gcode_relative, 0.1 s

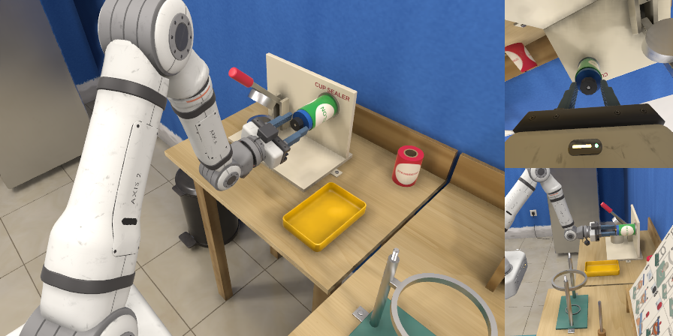R 650 199 151, 100 0 0, 0 96 29, 44. Base. Camera 101 -325 697, 46 59 -67, 75 -66 -6

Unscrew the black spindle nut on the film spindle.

G91 G1 X0.0 Y0.0 Z0.0 A0.0 B0.0 C0.0 S42.5
